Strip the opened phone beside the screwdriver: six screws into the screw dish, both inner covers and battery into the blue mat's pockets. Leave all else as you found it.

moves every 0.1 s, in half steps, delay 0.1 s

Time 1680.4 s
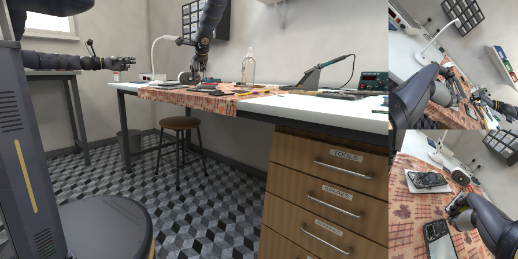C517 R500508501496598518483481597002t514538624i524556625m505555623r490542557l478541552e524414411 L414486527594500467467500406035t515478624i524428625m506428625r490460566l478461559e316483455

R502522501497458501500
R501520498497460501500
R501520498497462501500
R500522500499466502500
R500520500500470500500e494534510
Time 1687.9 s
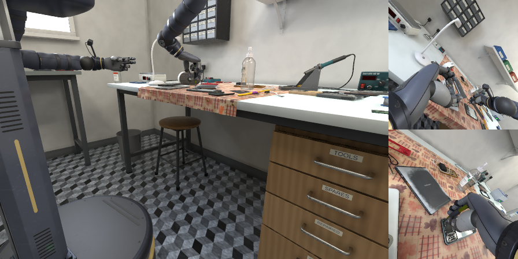C517 R499508501518598507594481528001t515538624i525557626m506552623r490540558l479540553e508430432 L414486527594500467467500406035t515478624i524428625m506428625r490460566l478461559e316483455

R502520497498462503500t501512496i498490497r499501499l500501499e523486475
R500520496499460502500l500501499e522488474
R500520496499458502500t501511496i498491497m500498499r499501499e524486470
R500520496498456503500t501509497i498492497m500499499r500502499
R500520496496456502500t501507498i498493498m500499500
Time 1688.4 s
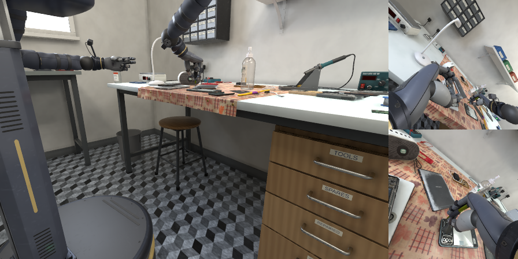C517 R499508501515598513579481559002t515538624i525557626m506552624r490542556l478542551e515425425 L414486527594500467467500406035t515478624i524428625m506428625r490460566l478461559e316483455

R502520497497456501500t501506498i498494498
R500520496499456502500m500499500
R500520496498456503500t501506498e516490472
R502520497498456503500i499494498m500501500r500500501l500500501e512488477
R502522497498456503500m501500500e513498473
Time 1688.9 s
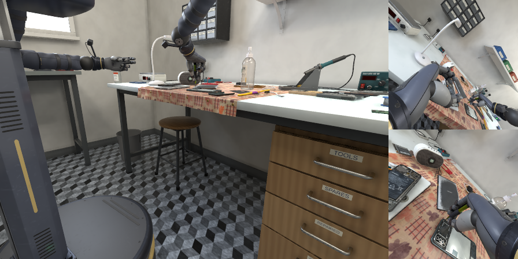C517 R500508501509598517549481585003t515537624i524557626m506552624r490543556l478542551e521420416 L414486527594500467467500406035t515478624i524428625m506428625r490460566l478461559e316483455

R500520496497456501500t501508498i499493498e512508470
R500520496497458501500t501509497i498492497m500498499l501500500
R502522497498458503500r500500499
R502520497498456503500t501508497i498493497m500499499
R500520496497456501500m500499500
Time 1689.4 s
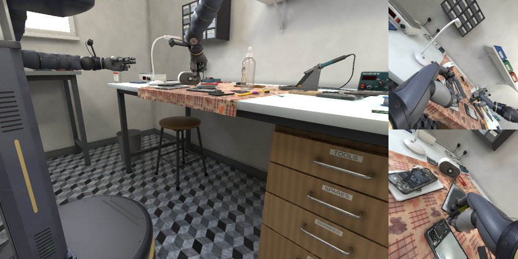C517 R500508501502598519512481598002t515537624i525556626m506552623r490543557l478542551e524418410 L414486527594500467467500406035t515478624i524428625m506428625r490460566l478461559e316483455

R502520497497456501500t501510496i498492497m500498499
R502520497497456501500t502514496i497490497m500496499
R501520498497456501500t502515495i497489496m500495498
R501520498497458501500t502516495
R502522497497458501500t502514495i498490496m500497498e491514518
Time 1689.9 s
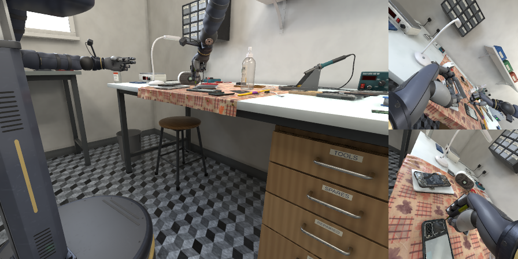C517 R501508501495598518472482594002t515538624i524557626m506552624r490543556l478542551e523413412 L414486527594500467467500406035t515478624i524428625m506428625r490460566l478461559e316483455

R502520497497460501500t501511496i498492497m500498499e492522516
R502520497497464501500t501509497i498493497m500499499e491524518
R499520497497468501500t501507498i498493498m500499500e491528518
R499520497497472501500e490526515
R499520497497476501500t501508497e491530513
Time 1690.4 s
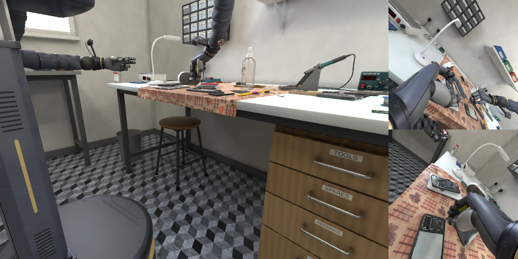C517 R501508501489598515442482579002t515537624i524557626m506553624r490543556l478542551e521416416 L414486527594500467467500406035t515478624i524428625m506428625r490460566l478461559e316483455

R499522497497480501500
R499520497497484501500t501506498i498494498m500500499
hold
R499522494t501508498i498493498m500499500
Rt501511497i498492497m500498500
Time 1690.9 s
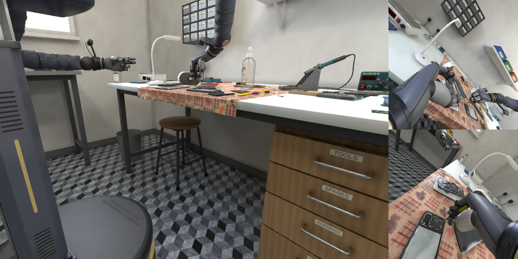C517 R501508502486598512430482569003t515537624i524557626m506553623r490543556l478542551e519419419 L414486527594500467467500406035t515478624i524428625m506428625r490460566l478461559e316483455

Rt501512496i498491496m500497499
Rt501510497i498492497m500498499
Rt501508497m500499499
Rt501506498i499494498m500499500
Rt500503499i500498499
Rt500499500i500501500m500501500
Rt500498500i499502500m500502500
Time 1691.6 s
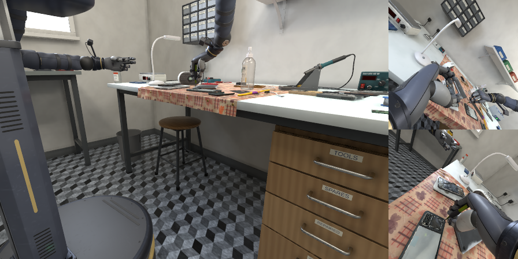C517 R501508501486598512430482569003t515537624i525557626m506552624r490543556l478542551e519419419 L414486527594500467467500406035t515478624i524428625m506428625r490460566l478461559e316483455

Rt500497500i499503500m500504500
Rt500496500i500504500m500505500
Rt500493500i500508499m500512501r500498504l500500502
Ri500506499m501513501r500499503l500498505
Rm500509501r500497504l500499503
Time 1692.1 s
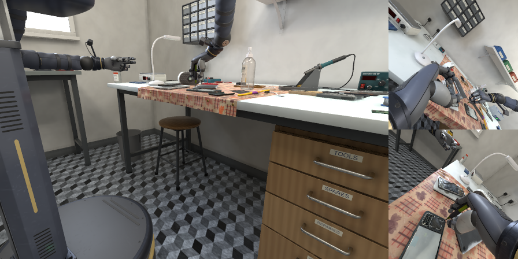C517 R501508501486598512430482569017t514531624i524564626m506561624r490542558l478542552e519419419 L414486527594500467467500406035t515478624i524428625m506428625r490460566l478461559e316483455

Ri500501500m500502501r500499505l501498505
R500520496498500499500i500499501
R499520497498516499500i500499500r500500504
R498520496498536499500l500500502
R497520493498558499500r500500502
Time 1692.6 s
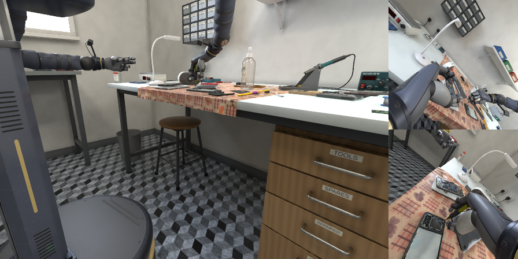C517 R501508502488598514437482575023t514528624i524566625m506566625r490540564l479539558e520418418 L414486528594500467467500406035t515478624i524428625m506428625r490460566l478461559e316483455

R497520493498574499500l500500501
R494520494499580502500
R496520495499582502500
R496520495498584499500
R496520495497584501500e492540512
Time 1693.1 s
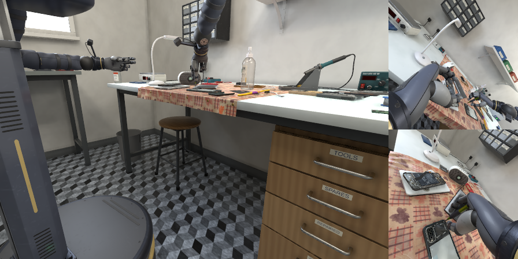C517 R500508501499598519501481598023t514528624i524565625m506566625r490540566l479539560e523414412 L414486527594500467467500406035t515478624i524428625m506428625r490460566l478461559e316483455

R496520495497582501500
R497520498497582501500
R496520500497584501500e463546557
R496520500497584501500e455540566
R496520500497582501500e448544566
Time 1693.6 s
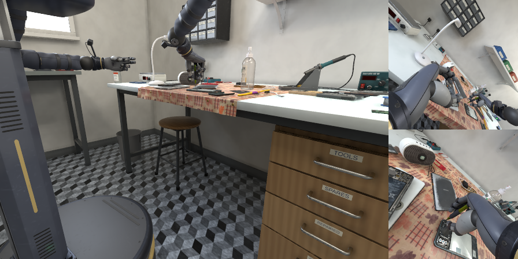C517 R500508501512598515571481568023t514528624i524565625m506566625r490540566l479539560e518423420 L414486527594500467467500406035t515478624i524428625m506428625r490460566l478461559e316483455

R497520501497580501500e444546561
R498520499497570501500e449542550
R498520499496554502500e457534537
R499520497496530502500
hold
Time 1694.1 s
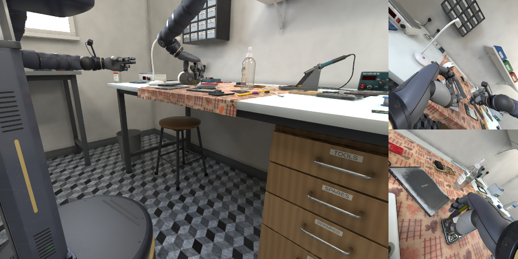C517 R499508502517598505597482515023t514528624i524565625m506566625r490540566l479539560e506431434 L414486528594500467467500406035t515478624i524428625m506428625r490460566l478461559e316483455

hold
hold
R501520498497500501500
hold
hold
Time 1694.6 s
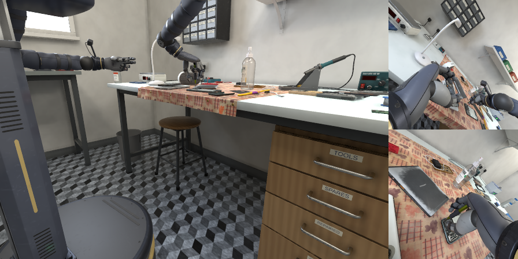C517 R499508502518598504597482513023t514528624i524565625m506566625r490540566l479539560e505432435 L414486527594500467467500406035t515478624i524428625m506428625r490460566l478461559e316483455

hold
hold
hold
hold
hold
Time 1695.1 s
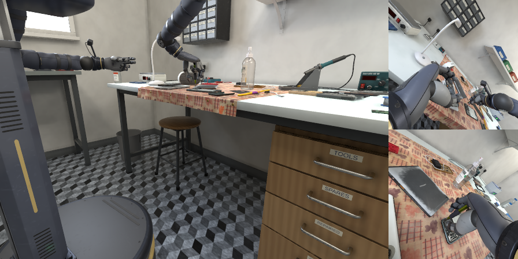C517 R499508502518598504597481513023t514528624i524565625m506566625r490540566l479539560e505432435 L414486527594500467467500406035t515478624i524428625m506428625r490460566l478461559e316483455

hold
hold
hold
hold
hold
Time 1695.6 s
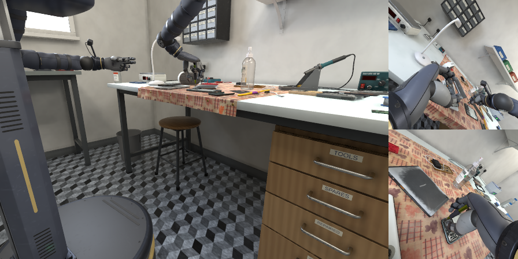C517 R499508502518598504597481513023t514528624i524565625m506566625r490540566l479539560e505432435 L414486527594500467467500406035t515478624i524428625m506428625r490460566l478461559e316483455

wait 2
Rt501501500i500498500m500498500
Rt501504500i500496500m500495500
Ri500496500
Ri500496500m500495500
Rt500503500i500496500m500495500
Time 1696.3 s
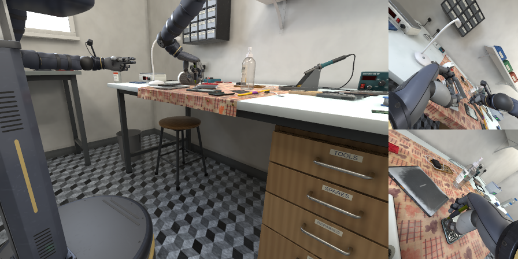C517 R499508502518598504597481513016t515531624i524562625m506562625r490540566l479539560e505432435 L414486527594500467467500406035t515478624i524428625m506428625r490460566l478461559e316483455

Ri500496500m500495500
Rt500503500i500495500
Rt500503500i499500500
Rt500503501i500501500m501500500
Rt500503501
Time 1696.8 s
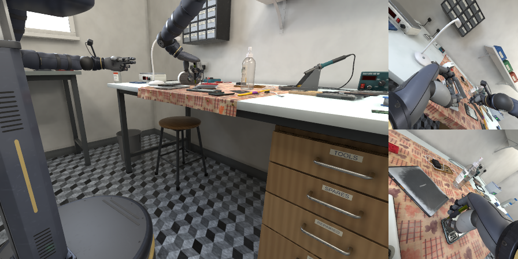C517 R499508502518598504597481513008t515535624i524558626m506557625r490540566l479539560e505432435 L414486527594500467467500406035t515478624i524428625m506428625r490460566l478461559e316483455

Rt500504499i499495499m500497499
Rt501511495i498491497m499493496r500500497l500500497
Rt501516493i498489497m499490496l501500497
R499520497499496502500r500500497
R499520497499490502500t502516494i498490497r500500497l501501498
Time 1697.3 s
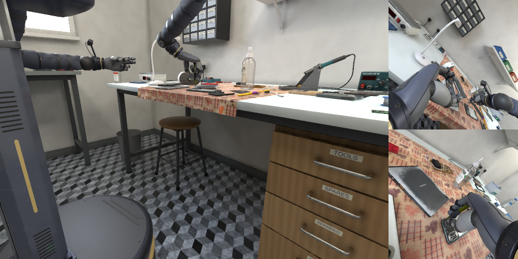C517 R499508502518598504597481513003t515537624i524557626m506554624r490540563l479539557e505432435 L414486527594500467467500406035t515478624i524428625m506428625r490460566l478461559e316483455

R499520497498486503500i498490496m499493496l500500498
R499520497498482503500r500500497l500500498
R499520497499476502500r500500497l500500498
R499520494497472501500t502517493i498489496m500492496l500501498
R500520496496470502500
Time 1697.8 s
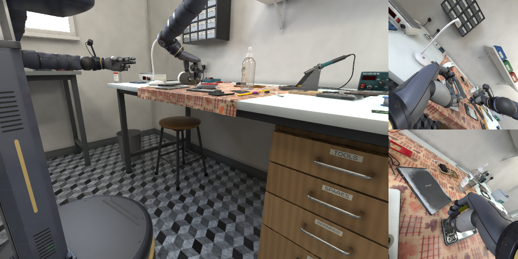C517 R499508502518598507594481529002t515537624i524556625m505553624r490540559l479540554e508431432 L414486527594500467467500406035t515478624i524428625m506428625r490460566l478461559e316483455

R500520496498466503500r500501498l500501498e521488478
R502520494498462503500e523486475
R502520494499460502500e523490472
R500520496499460502500t501516494m500493497r499501499l500501499
R500520496496460502500
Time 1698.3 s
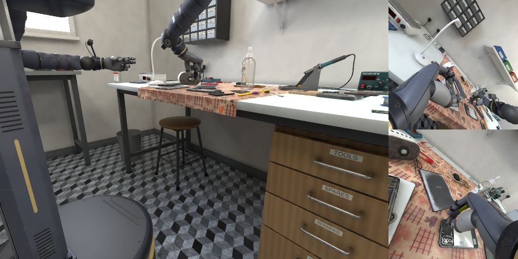C517 R499508501515598513579481559002t516538623i524556625m506553624r491541557l478541552e514426425 L414486527594500467467500406035t515478624i524428625m506428625r490460566l478461559e316483455

R500520496496460502500t501516494i497491497r499501499
R500520496499460502500t501514495r500502499e518490471
R502520494499460502500i498492497m500494497e516486475
R502520494496458502500t501513496m500495498e515494474
R500520496496458502500t501512496i499493497e513494475
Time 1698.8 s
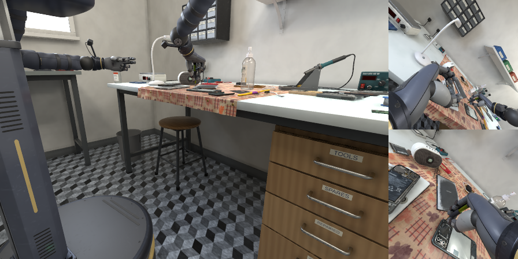C517 R500508501510598517552481583002t516537624i524556626m506553624r490543556l478542551e520421418 L414486527594500467467500406035t515478624i524428625m506428625r490460566l478461559e316483455

R500520496498460503500t500511497m499496498e510492480
R500520496498460503500t500510497i498494498
R502520497499460502500t500509497m500496498
R503520495497460501500
R503520495497460501500m500497499
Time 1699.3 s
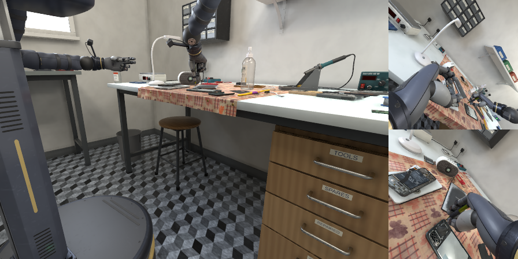C517 R500508501503598519517481597003t516537624i524556626m506553624r490543556l478542551e523417412 L414486527594500467467500406035t515478624i524428625m506428625r490460566l478461559e316483455

R502522497496460502500t500508497
R502520497496460502500
R502520497499458502500t500509497
R502522497499458502500t501511497m500496498
R503520495497460501500t501512496i498493498
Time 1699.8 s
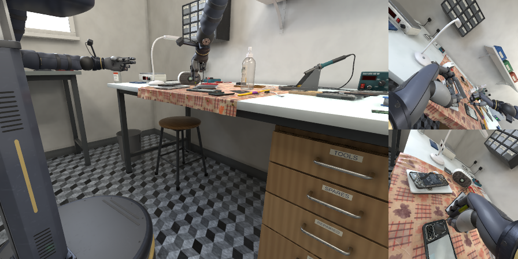C517 R500508501496598518480481596003t516537624i524556626m505553625r490543556l478542551e523414411 L414486527594500467467500406035t515478624i524428625m506428625r490460566l478461559e316483455

R502520497497460501500i498492497m500495498
R501522498497462501500t500511496i498492497
R501522498497462501500t500510497i499493497m500496498
R502520497497466501500t500509497i499494498
R502520497497470501500
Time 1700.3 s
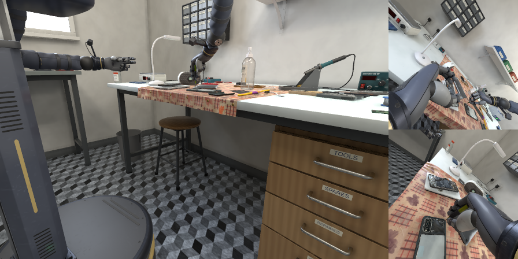C517 R501508501490598515448481583003t516537624i524556625m505553625r490543556l478542551e522414415 L414486527594500467467500406035t515478624i524428625m506428625r490460566l478461559e316483455

R501520498498474499500e492528512
R501520498498476499500e494534506
R502520497497482501500
R502522497497486501500
R499522497498490499500
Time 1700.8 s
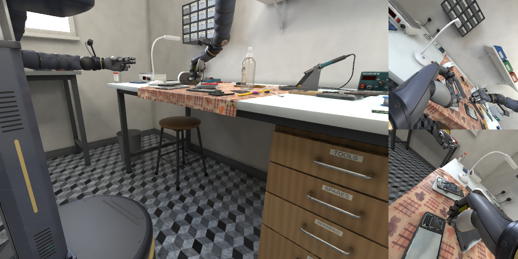C517 R501508501487598513432481571003t516537624i524556626m505553624r490543556l478542551e520418418 L414486527594500467467500406035t515478624i524428625m506428625r490460566l478461559e316483455

hold
hold
Rt500508498i498495498m500497499
Rt500503499i499498499m500499499
Rt500499500i500501500m500501500
Rt500498500i500502500m500502500
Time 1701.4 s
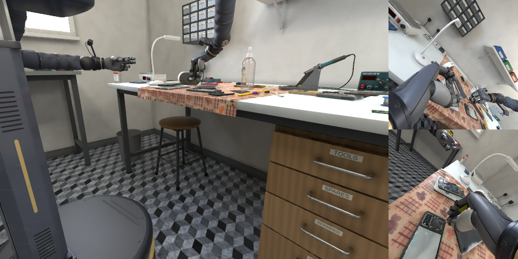C517 R501508501487598513430482569004t516536624i524556626m505553624r490543556l478542551e519419419 L414486527594500467467500406035t515478624i524428625m506428625r490460566l478461559e316483455

Rt500497500i500503500m500503500
Rt500496500i500504500m500504500
Rt500493500i500509500m500511501r500498504l501498502
Rt500495500i500507500m501511501r500499504l500499503
Rm501507501r500498507l501498506
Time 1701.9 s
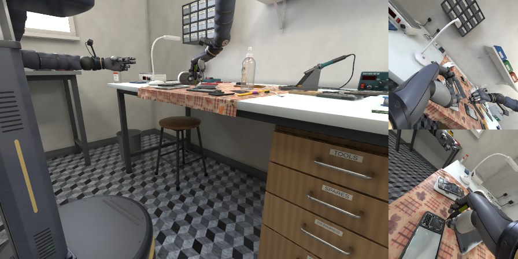C517 R501508501487598513430482569018t516530624i524564626m505561625r490542558l478541552e519419419 L414486527594500467467500406035t515478624i524428625m506428625r490460566l478461559e316483455

Rl500499504
Rr500500503
R500520496497512501500r500500502l500500502
R500520496497528501500i499499500r500500502
R499520494498546499500
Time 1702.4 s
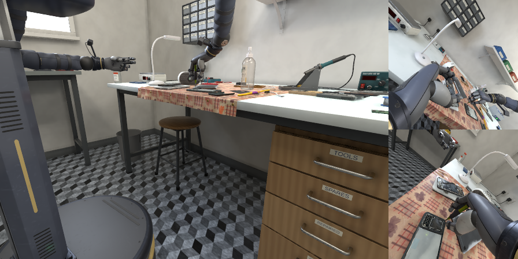C517 R501508501487598513435482573023t516528624i524566626m506566626r490541564l478539558e520418418 L414486528594500467467500406035t515478624i524428625m506428625r490460566l478461559e316483455

R497520493498560499500r500500502l500500501
R497520493498564499500r500499501
R498520496498566499500l501500501
R495520497499568502500
R496520495499566502500
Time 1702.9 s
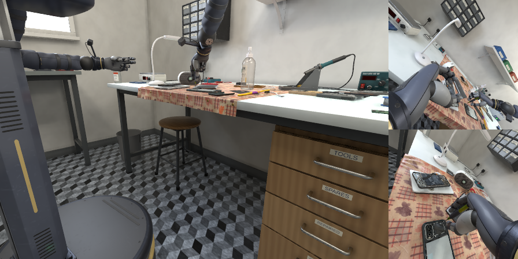C517 R500508501497598518485481597023t516528624i523565626m506566626r490540566l479539559e523413412 L414486527594500467467500406035t515478624i524428625m506428625r490460566l478461559e316483455

R499520494497556501500
R499520494497544501500e497534501
R500520496498526499500
hold
R500520496497502501500
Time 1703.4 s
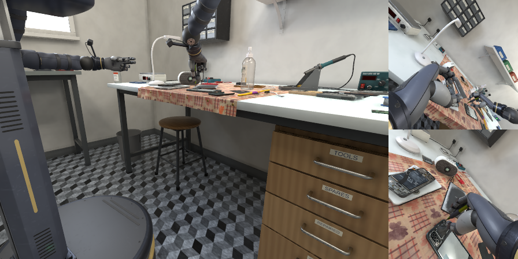C517 R500508501504598519523481595023t516528624i523565626m506566626r490540566l479539559e523417412 L414486527594500467467500406035t515478624i524428625m506428625r490460566l478461559e316483455

hold
hold
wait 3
R501520498497518501500
R499520497497538501500
R497522498497556501500e481530533
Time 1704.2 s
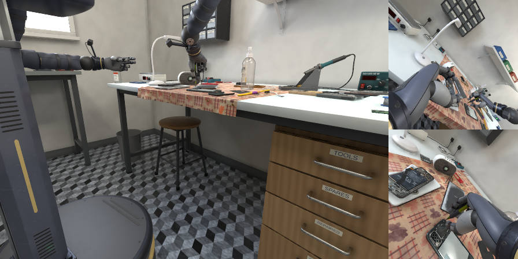C517 R500508501505598519529481594023t516528624i523565626m506566626r490540566l479539559e523418412 L414486527594500467467500406035t515478624i524428625m506428625r490460566l478461559e316483455

R497520498497570501500e470534550
R496520500497576501500e463538557
R497520501497576501500e455544559
R497520501497576501500e450544558
R498520499497574501500e447542556
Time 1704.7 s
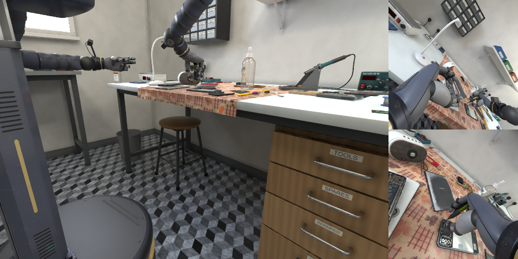C517 R499508501514598513579481558023t516528624i523565626m506566626r490540566l479539559e515426424 L414486528594500467467500406035t515478624i524428625m506428625r490460566l478461559e316483455

R498520499496562502500e453538543
R498520499496546502500e462528533
R499520497497526501500
hold
hold
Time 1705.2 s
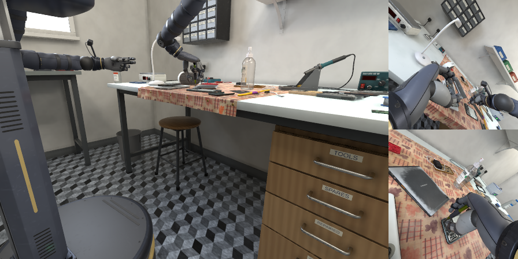C517 R499508502518598504597481514023t516528624i523565626m506566626r490540566l479539559e505432435 L414486528594500467467500406035t515478624i524428625m506428625r490460566l478461559e316483455

hold
hold
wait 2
Rt499504500i500494500m500494500
hold
Rt500504500i500494499m500494499
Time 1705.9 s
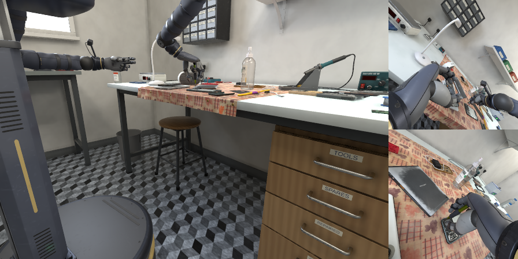C517 R499508502519598504597481513018t515530624i523563626m506563626r490540566l479539559e505432435 L414486527594500467467500406035t515478624i524428625m506428625r490460566l478461559e316483455

Rt500504500i500494499m500494499
Rt500504500
Rt500504500i500499500m500497500
Rt500504500i500501500m500500501
Rt500503499i499497499m500499499
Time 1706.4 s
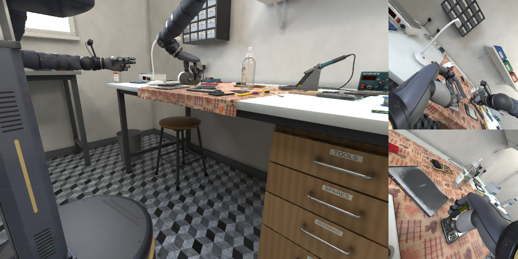C517 R499508502519598504597481513007t515535624i524559626m506557625r490540566l479539559e505432435 L414486527594500467467500406035t515478624i524428625m506428625r490460566l478461559e316483455

Rt501510496i499492497m500495497r500501498l500500498
Rt502516493i498489496m499491495r500500497
R501520498499498502500t502517493i498489496r500500497l500500497
R499520497499492502500r500500497
R500520496498486503500r500500497l501501498
R502520497498482503500m500495498r500500497l501501498
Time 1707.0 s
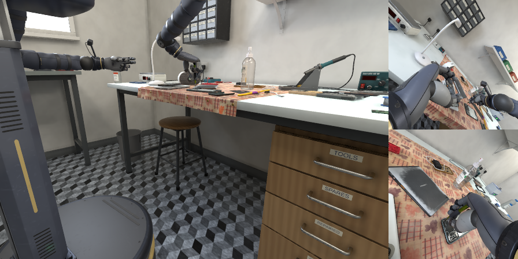C517 R499508501519598505597481516002t515538623i524557625m506552623r490540563l479540556e505432434 L414486527594500467467500406035t515478624i524428625m506428625r490460566l478461559e316483455

R502520497499478502500t502516494r500500497l500501498 L503502502
R500520496499472502500
R500520496497468501500i498489496r500501497l500500498
R502520497496464502500e521486478
R502520497498460503500m500495498l500501498
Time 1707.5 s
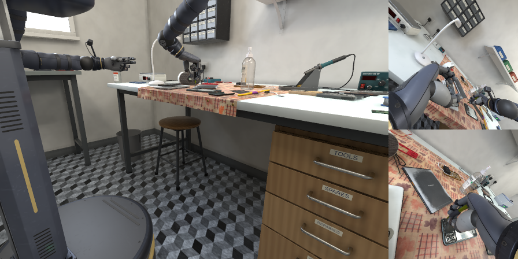C517 R499508501517598509591481537001t515538623i524557625m506551623r490540559l479541553e510430430 L414486527594500467467500406035t515478624i524428625m506428625r490460566l478461559e316483455

R503520495499458502500
R503520495499458502500r499501499l500501499
R502520497499458502500
R502520497497456501500e521488468
R500520496496456502500r500502499e517484473
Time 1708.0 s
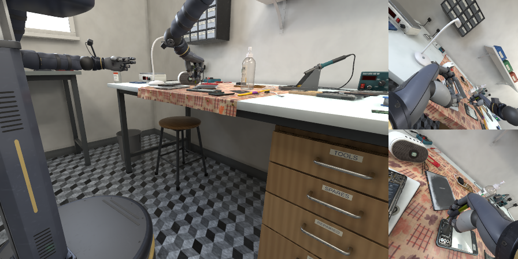C517 R500508501513598514571481568001t515538623i525557625m506551623r490542556l478542551e517425421 L414486527594500467467500406035t515478624i524428625m506428625r490460566l478461559e316483455

R502520497498456503500e517490470
R502520497499456502500e516492472
R500520496499456502500e512492477
R502520497497456501500
R502520497496456502500
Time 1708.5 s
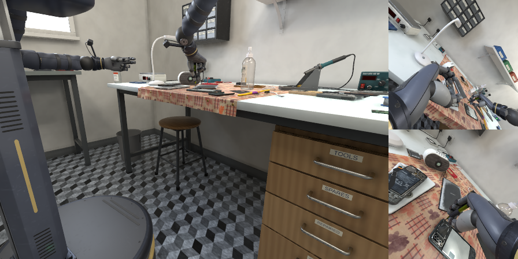C517 R500508501507598518537481591001t515538623i525557625m506551623r490543556l478542551e522419414 L414486527594500467467500406035t515478624i524428625m506428625r490460566l478461559e316483455

R502520497496458502500
R502520497499458502500
R502520497499456502500
R502520497497456501500
R502520497497456501500
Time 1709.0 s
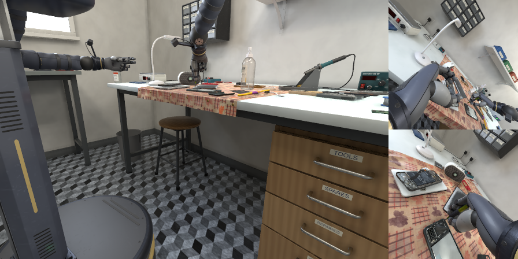C517 R501508501500598519499481598001t515538623i525557625m506551623r490543556l478542551e524415410 L414486527594500467467500406035t515478624i524428625m506428625r490460566l478461559e316483455

R501520498497456501500
R501520498497458501500
R502520497497458501500
R502520497497458501500
R501522498497462501500
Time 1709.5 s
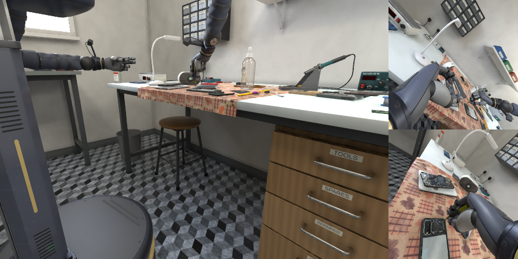C517 R501508501493598517460481590001t515538623i525557625m506551623r490543556l478542551e522414413 L414486527594500467467500406035t515478624i524428625m506428625r490460566l478461559e316483455

R499520497497466501500e491528513
R499520497497470501500
R499520497497474501500
R499520497497480501500e492528512
R499520497497484501500
